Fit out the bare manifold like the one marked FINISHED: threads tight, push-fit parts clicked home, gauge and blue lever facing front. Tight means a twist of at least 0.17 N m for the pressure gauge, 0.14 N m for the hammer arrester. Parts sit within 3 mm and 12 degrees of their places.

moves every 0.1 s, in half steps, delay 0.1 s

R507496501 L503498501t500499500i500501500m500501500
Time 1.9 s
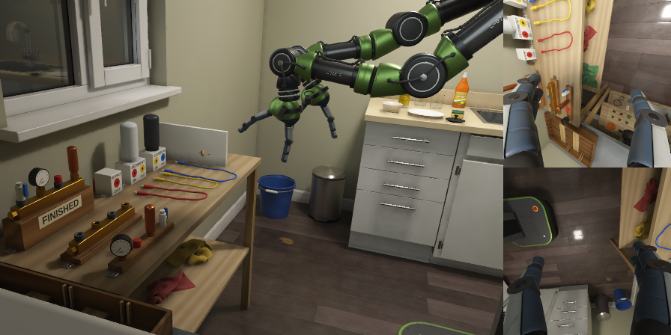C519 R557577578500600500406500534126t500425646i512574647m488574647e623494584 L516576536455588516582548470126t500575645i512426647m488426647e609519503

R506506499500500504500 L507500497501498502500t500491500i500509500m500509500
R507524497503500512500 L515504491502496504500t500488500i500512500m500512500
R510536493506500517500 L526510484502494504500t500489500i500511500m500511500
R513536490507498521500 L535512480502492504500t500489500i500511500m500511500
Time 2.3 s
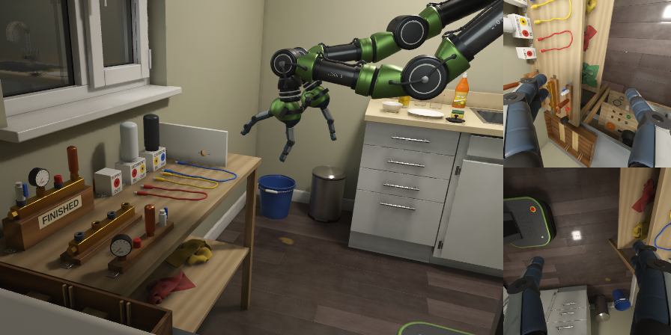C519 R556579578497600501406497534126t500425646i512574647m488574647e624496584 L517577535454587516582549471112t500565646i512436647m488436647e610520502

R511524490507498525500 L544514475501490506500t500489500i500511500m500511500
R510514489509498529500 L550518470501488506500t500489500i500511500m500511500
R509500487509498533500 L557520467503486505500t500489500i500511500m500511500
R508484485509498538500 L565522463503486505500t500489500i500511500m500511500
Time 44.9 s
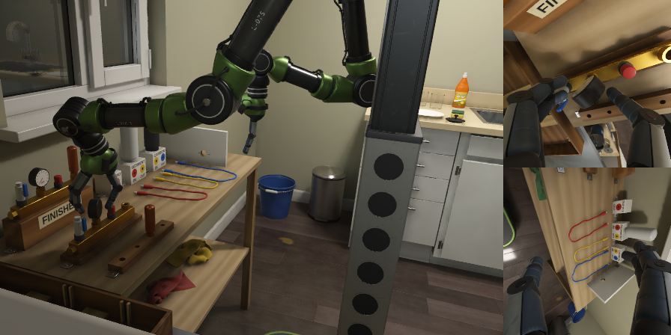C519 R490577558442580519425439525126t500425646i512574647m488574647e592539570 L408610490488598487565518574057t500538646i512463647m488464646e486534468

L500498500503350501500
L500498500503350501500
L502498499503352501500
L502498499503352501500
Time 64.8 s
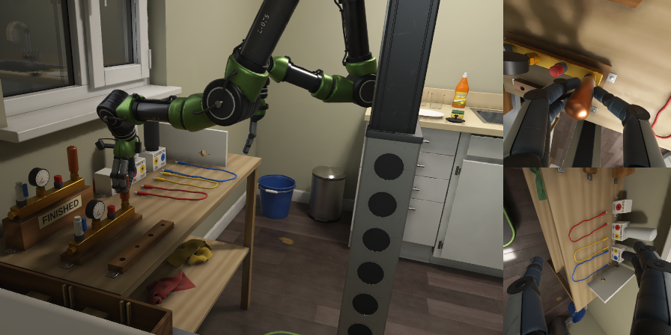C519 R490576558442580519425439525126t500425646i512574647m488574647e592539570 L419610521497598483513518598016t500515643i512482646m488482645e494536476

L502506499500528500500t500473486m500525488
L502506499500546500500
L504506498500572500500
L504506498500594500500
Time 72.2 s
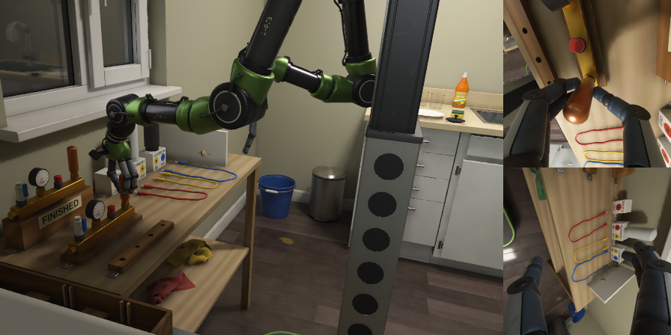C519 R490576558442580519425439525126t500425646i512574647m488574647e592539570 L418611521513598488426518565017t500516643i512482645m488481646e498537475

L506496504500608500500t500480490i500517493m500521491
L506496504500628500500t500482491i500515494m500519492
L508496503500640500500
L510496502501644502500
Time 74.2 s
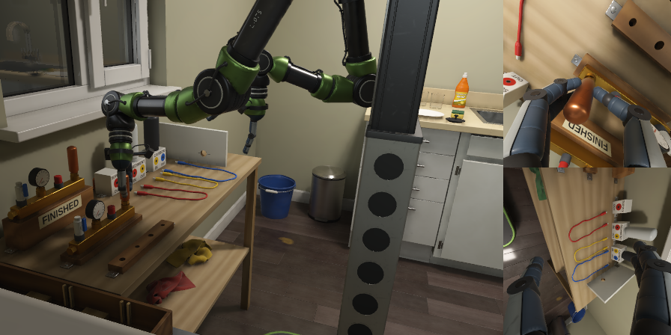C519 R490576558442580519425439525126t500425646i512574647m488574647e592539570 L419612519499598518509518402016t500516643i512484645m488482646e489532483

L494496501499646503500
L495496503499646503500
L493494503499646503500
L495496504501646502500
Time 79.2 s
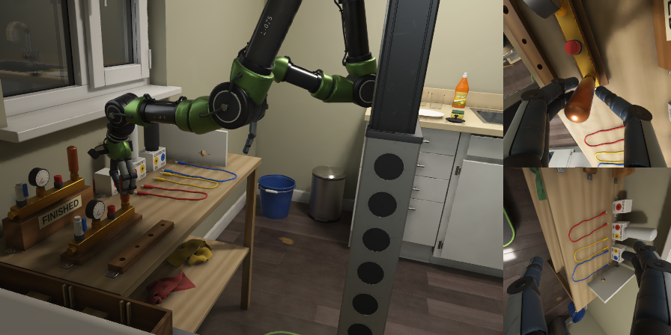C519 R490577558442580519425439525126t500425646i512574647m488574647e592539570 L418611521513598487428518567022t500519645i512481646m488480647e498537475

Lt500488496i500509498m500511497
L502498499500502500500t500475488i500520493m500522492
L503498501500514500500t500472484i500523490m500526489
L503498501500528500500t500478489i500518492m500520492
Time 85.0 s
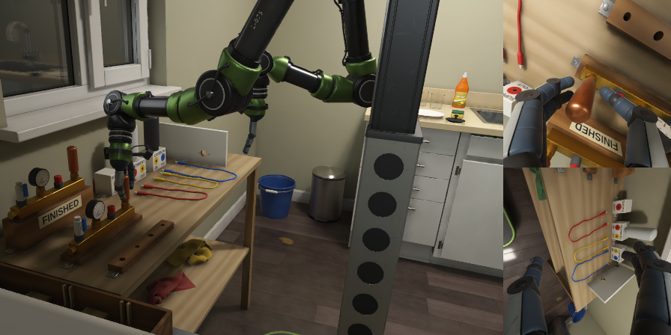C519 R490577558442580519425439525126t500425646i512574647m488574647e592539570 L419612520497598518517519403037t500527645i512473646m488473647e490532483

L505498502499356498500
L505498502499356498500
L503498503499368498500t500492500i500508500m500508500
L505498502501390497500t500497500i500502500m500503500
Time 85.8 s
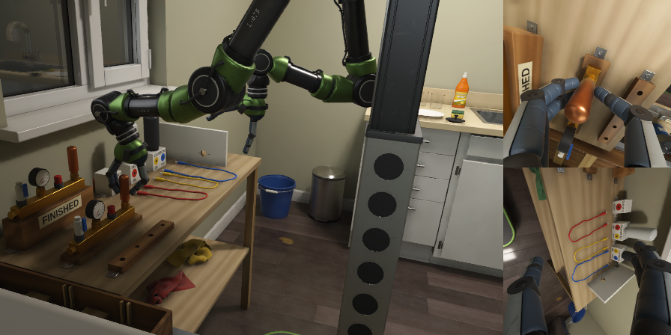C519 R490577558442580519425439525126t500425646i512574647m488574647e592539570 L420611521482598502598518493020t500518643i512481645m488479646e486531481

L501500497500506500500t500487495i500509497m500512496
L501500497500518500500t500475487i500520492m500523491
L501498497500540500500t500474485i500521490m500524490
L502498495500566500500t500474486i500522491m500525490
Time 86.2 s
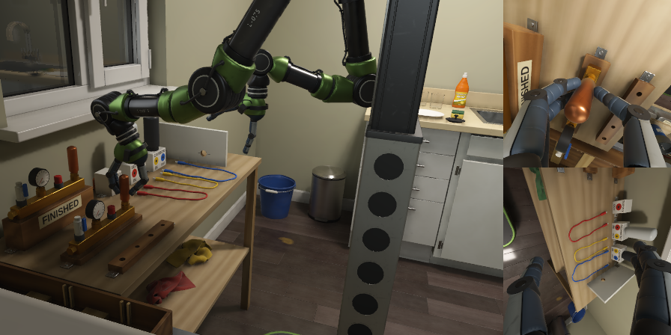C519 R490577558442580519425439525126t500425646i512574647m488574647e592539570 L420612521482598502598518492017t500516644i512483646m488481646e486531481

L499496494498590501500t500479490i500517493m500521492
L499496494498606501500
L498496492498616501500t500477489i500518492m500522491
L497498493500620500500t500474486i500521491m500524490
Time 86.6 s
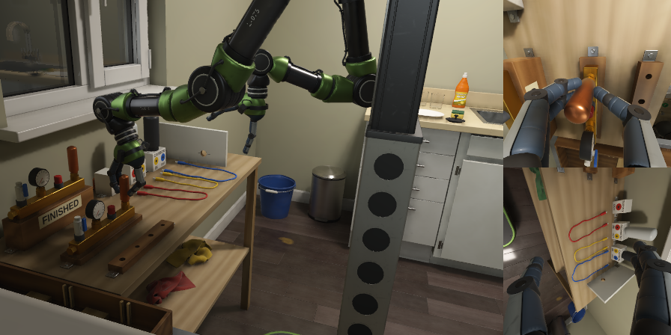C519 R490576558442580519425439525126t500425646i512574647m488574647e592539570 L420612520485598510585518451016t500516643i512484645m488481646e486530483

L495498494500620500500t500471484i500524489m500527488
L496496495498620501500t500474487i500521491m500524490
L494496496499620503500t500471484i500523489m500527488
L494498496499620503500t500470482i500525488m500528487
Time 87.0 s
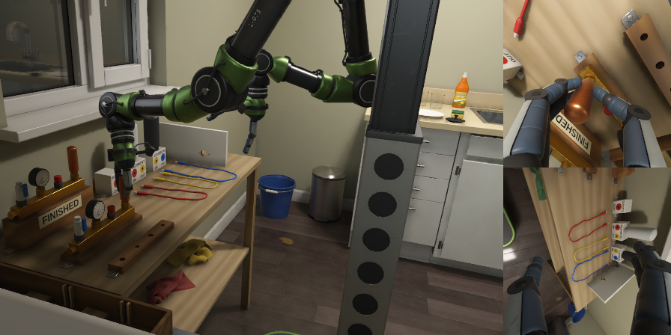C519 R490576558442580519425439525126t500425646i512574647m488574647e592539570 L419612519495598517536518409016t500516643i512484645m488482646e488531483

L493498499499614503500t500473485i500522490m500525489
L493496499499604503500t500470483i500525489m500528488
L494496501498590501500i500525488m500528487
L494496501498574501500
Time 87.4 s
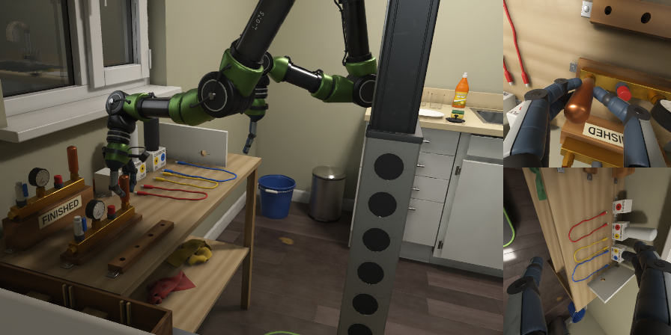C519 R490576558442580519425439525126t500425646i512574647m488574647e592539570 L419612519506598517473518405016t500516643i512484645m488482646e492533482

L496496500501560502500
L496496502501546502500
L496496502501532502500
hold
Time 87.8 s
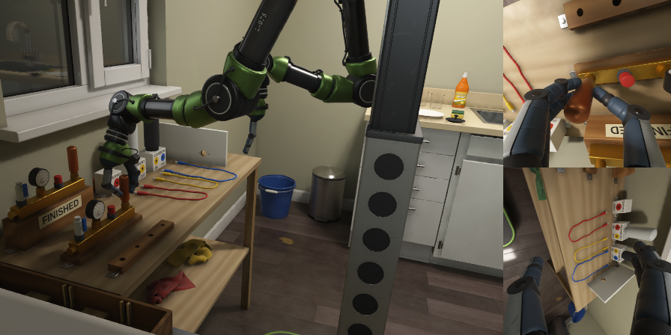C519 R490577559442580519425439525126t500425646i512574647m488574647e591539570 L418612519511598513441517421015t500515643i512484645m488482646e494535481

hold
hold
Lt500472484i500527487
hold
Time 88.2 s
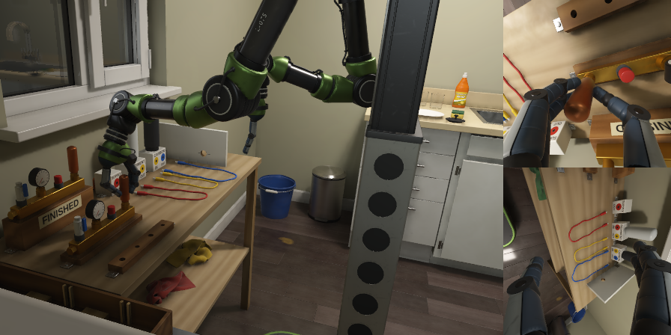C519 R490577559442580519425439525126t500425646i512574647m488574647e592539570 L418612519512599512435517425016t500515643i512483646m488482646e494535481

Lt500478489i500521491m500521491
L502498499503496501500t500492497i500507498m500507498
L502498499503490501500t500501500i500499500m500499500
L502498499503486501500t500502500i500498500m500498500
L502498499500484500500t500503500i500497500m500497500
L502498499500488500500t500504500i500497500m500497500
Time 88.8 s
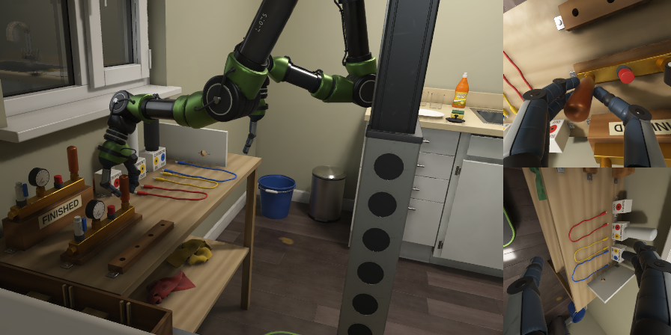C519 R490576558442580519425439525126t500425646i512574647m488574647e592539570 L418612519511599513438517423020t500517643i512481646m488480646e494535481

L502494499t500509501i500492500m500493500
L502478499t500508502i500492500
L504454498t500507502i500494500
L504426498i500498500
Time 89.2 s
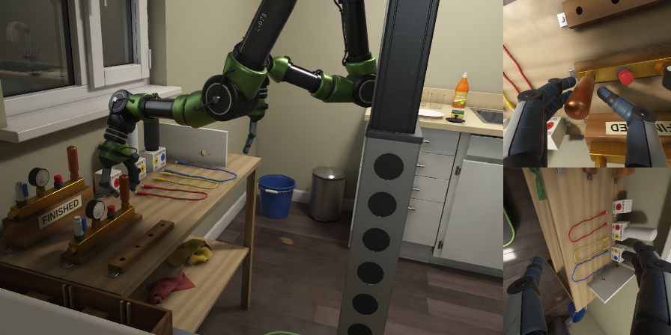C519 R490577558442580519425439525126t500425646i512574647m488574647e592539570 L418611519510599514442517420034t500525644i512474647m488474647e494535481

L508404498
L525396493t500501500
L551404485t500501500
L585426474
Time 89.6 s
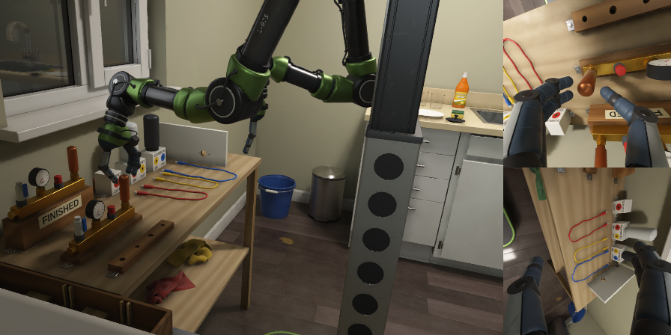C519 R490577558442580519425439525126t500425646i512574647m488574647e592539570 L419597519510599514443517420039t500528645i512472647m488472647e497536479

L607448466
L606466466
L584478472
L552488483
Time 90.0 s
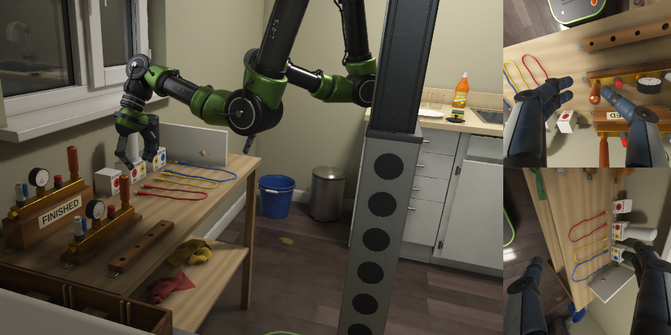C519 R490577558442580519425439525126t500425646i512574647m488574647e592539570 L433587514510599514443517420040t500529645i512472647m488472647e509541472

hold
hold
hold
hold
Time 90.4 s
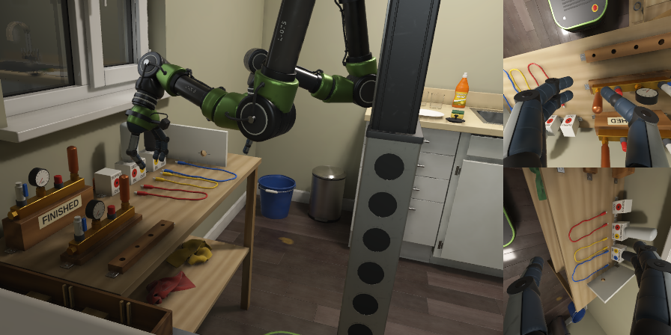C519 R490577558442580519425439525126t500425646i512574647m488574647e591539570 L440585512510599514443517420040t500529645i512472647m488472647e513542470

hold
hold
hold
hold
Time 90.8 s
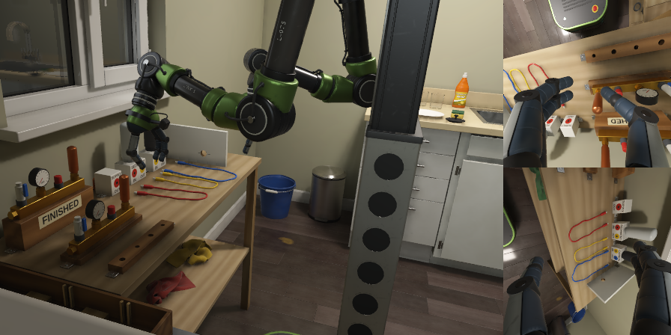C519 R490576558442580519425439525126t500425646i512574647m488574647e591539570 L440585512510599514443517420040t500529645i512472647m488472647e513542470

L502500499
hold
hold
hold
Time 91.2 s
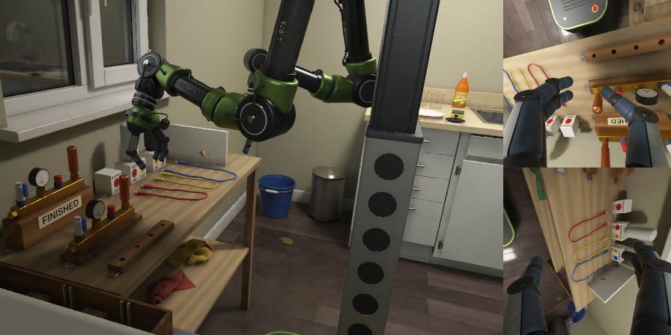C519 R490577558442580519425439525126t500425646i512574647m488574647e591539570 L440585512510599514443517420040t500529645i512472647m488472647e513542470

hold
hold
hold
hold
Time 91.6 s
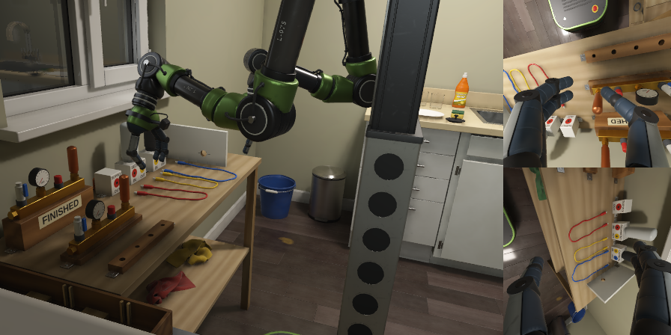C519 R490577558442580519425439525126t500425646i512574647m488574647e591539570 L440585512510599514443517420040t500529645i512472647m488472647e514542470

done
